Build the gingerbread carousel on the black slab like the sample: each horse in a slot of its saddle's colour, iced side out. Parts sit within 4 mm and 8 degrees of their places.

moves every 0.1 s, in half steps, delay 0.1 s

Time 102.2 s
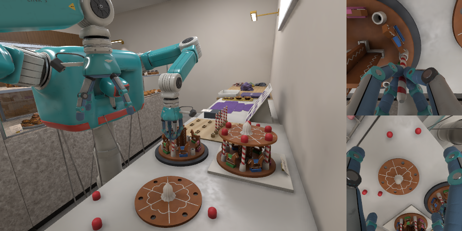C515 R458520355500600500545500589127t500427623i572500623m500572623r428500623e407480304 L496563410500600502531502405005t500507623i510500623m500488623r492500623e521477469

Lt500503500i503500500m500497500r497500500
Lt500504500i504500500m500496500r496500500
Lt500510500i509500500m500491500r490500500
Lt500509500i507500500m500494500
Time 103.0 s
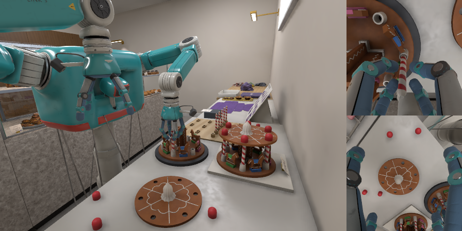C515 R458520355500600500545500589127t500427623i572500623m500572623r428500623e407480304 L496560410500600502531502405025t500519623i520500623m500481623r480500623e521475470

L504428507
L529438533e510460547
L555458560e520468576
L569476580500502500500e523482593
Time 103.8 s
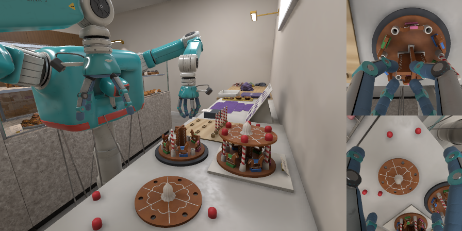C515 R458520355500600500545500589127t500427623i572500623m500572623r428500623e407480304 L517547431500600501529501404025t500519623i520500623m500481623r480500623e526466495

L574494583498504500500e497504586
L574494583498504500500e493504583
L574494581500504500500
L574494581500504500500
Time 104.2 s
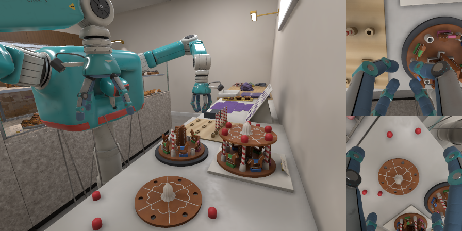C515 R458520355500600500545500589127t500427623i572500623m500572623r428500623e407480304 L533546449499600500526500403025t500519623i520500623m500481623r480500623e525467515

L574496583500504500500
L574496581500504498500
L569498578
L553504561
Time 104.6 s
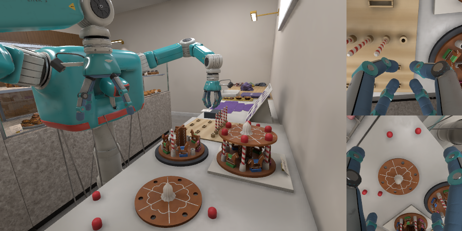C515 R458520355500600500545500589127t500427623i572500623m500572623r428500623e407480304 L549545466500600500524500403025t500519623i520500623m500481623r480500623e522469529

L535510540500502500500
L516508519
hold
hold
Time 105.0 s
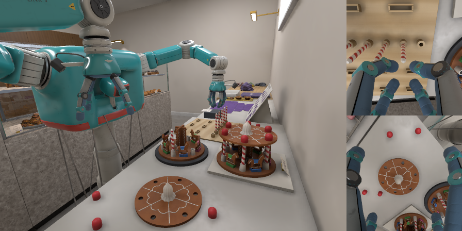C515 R458520355500600500545500589127t500427623i572500623m500572623r428500623e407480304 L556547474499600500523500403025t500519623i520500623m500481623r480500623e521471534

hold
hold
L498516500
L498538500500500498500e506510491
L498556500499498496500
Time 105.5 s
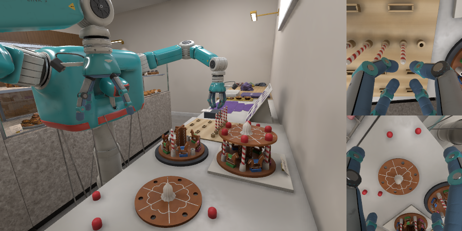C515 R458520355500600500545500589127t500427623i572500623m500572623r428500623e407480304 L556550474500600500523500403025t500519623i520500623m500481623r480500623e521471534

L498560500
L498556500500500498500
L498546500
L498534500
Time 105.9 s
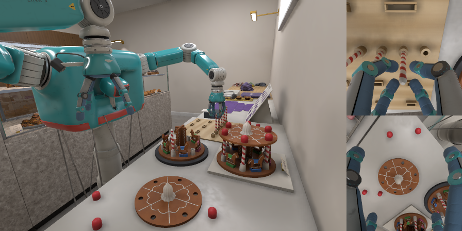C515 R458520355500600500545500590127t500427623i572500623m500572623r428500623e407480304 L556562474501600500523499403025t500519623i520500623m500481623r480500623e523476531

L498524500
L498512500
hold
hold
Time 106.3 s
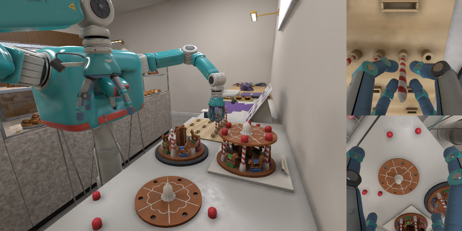C515 R458520355500600500545500589127t500427623i572500623m500572623r428500623e407480304 L556567474502600500523499403025t500519623i520500623m500481623r480500623e524479530

hold
L500496502t500495500i496500500m500505500r505500500
hold
Lt500495500m500505500r506500500
Lt500495500i496500500m500506500r506500500
Lt500495500i496500500m500506500r506500500
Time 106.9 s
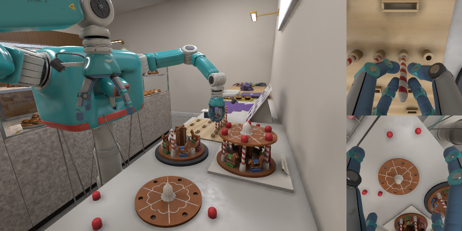C515 R458520355500600500545500589127t500427623i572500623m500572623r428500623e407480304 L556567474502600500523499403017t500515623i517500623m500485623r484500624e524479530

Lt500495500i496500501m500506500r506500500
Lt500495500i495500500m500506499r506500499
Lt500499500i495500500m500501499r506500499
Li494500499m500501499r501500499
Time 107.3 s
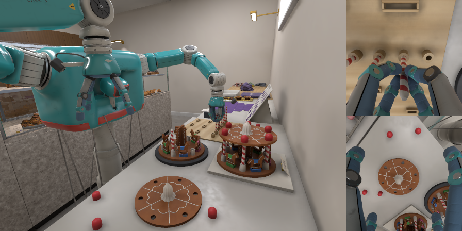C515 R458520355500600500545500589127t500427623i572500623m500572623r428500623e407480304 L556567474502600500523499403007t500510624i513500624m500489624r490500624e524479530

L498498500i496500500
Lt500493496i493500496m500510495r509500495
Lt500488494i487500492m500517491r517500491
Lr517500490
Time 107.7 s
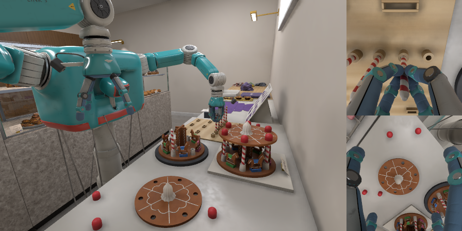C515 R458520355500600500545500589127t500427623i572500623m500572623r428500623e407480304 L556567474502600500523499403007t500510624i510500624m500489624r490500624e524479530

Li487500492r516500491
L498488500
L498470500
L496450499
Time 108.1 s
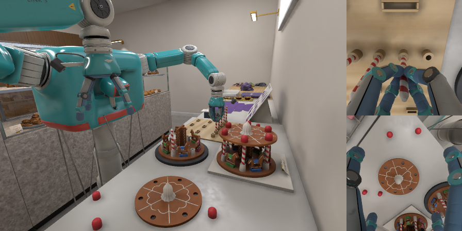C515 R458520355500600500545500589127t500427623i572500623m500572623r428500623e407480304 L556567474501600500523499403005t500508623i509500623m500490623r491500623e524479530

L485436499500502500500
L462432494500510500500
L430438486500520500500
L406452479500528500500e486466511
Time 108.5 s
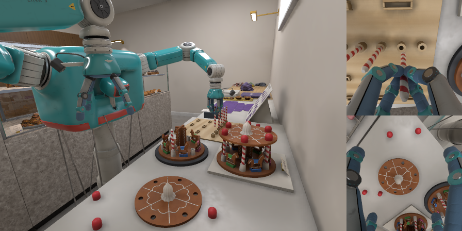C515 R458520355500600500545500589127t500427623i572500623m500572623r428500623e407480304 L552555473502600499520499402005t500508623i509500623m500490623r491500623e522473534

L396468472500534500500e492472500
L395478464500538502500m499516491
L395480458500540502500m499516491
L400480451500540500500m499516491
